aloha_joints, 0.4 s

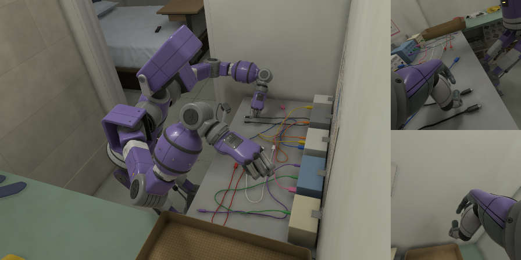R joints 114 51 -35 96 38 -97 45, 607 -368 447, 46 -6 -89, 78 -45 43, 10, tips 17 29 107, 18 65 108, 7 43 74, -10 41 66. L joints 49 73 -25 87 115 -90 -70, 370 375 45, -29 -7 -96, -19 98 -1, 9, tips 17 -29 106, 18 -64 107, 6 -44 75, -10 -40 66. Torso joints 399. Base. Camera 724 -865 1015, -39 68 -62, 91 38 -15
[0.860, 1.280, -0.440, 1.526, 2.009, -1.576, -1.224, 0.10, 0.017, -0.029, 0.106, 0.018, -0.064, 0.107, 0.006, -0.044, 0.075, -0.010, -0.040, 0.066, 1.988, 0.897, -0.608, 1.671, 0.662, -1.685, 0.787, 0.11, 0.017, 0.029, 0.107, 0.018, 0.065, 0.108, 0.007, 0.043, 0.074, -0.010, 0.041, 0.066, 0.399, 0.000, 0.000, 0.000]

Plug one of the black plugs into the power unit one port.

[0.863, 1.251, -0.462, 1.450, 1.986, -1.615, -1.254, 0.10, 0.018, -0.029, 0.106, 0.018, -0.065, 0.108, 0.006, -0.044, 0.075, -0.010, -0.040, 0.067, 1.988, 0.896, -0.609, 1.670, 0.662, -1.686, 0.787, 0.11, 0.017, 0.028, 0.106, 0.017, 0.065, 0.108, 0.007, 0.043, 0.075, -0.010, 0.041, 0.065, 0.399, 0.000, 0.000, 0.000]
